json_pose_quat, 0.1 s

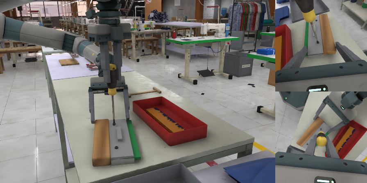R 552 -235 193, 0 0 -100, 93 38 0, 31. L 545 -199 36, -15 -75 -64, -98 19 0, 111. Base. Camera 384 -969 389, 31 90 -31, 94 -33 -2
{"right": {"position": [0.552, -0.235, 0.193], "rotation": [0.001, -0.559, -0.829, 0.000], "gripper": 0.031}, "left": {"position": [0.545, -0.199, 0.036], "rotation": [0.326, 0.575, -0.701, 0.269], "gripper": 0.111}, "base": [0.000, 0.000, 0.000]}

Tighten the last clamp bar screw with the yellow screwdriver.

{"right": {"position": [0.553, -0.233, 0.197], "rotation": [-0.001, -0.345, -0.939, 0.000], "gripper": 0.000}, "left": {"rotation": [0.326, 0.576, -0.700, 0.269], "gripper": 0.107}}
